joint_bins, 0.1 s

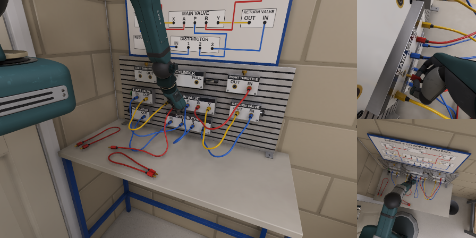R joints 1 59 98 -5 105, 672 18 164, 52 57 -63, 8 -77 -63, 0, tips 16 37 105, 18 59 108, 7 45 62. Torso joints 787. Camera -59 -391 466, 81 43 -39, 47 -88 2

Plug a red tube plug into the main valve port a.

127 128 125 134 132 0 128 128 128 128 128 128 128 128 128 128
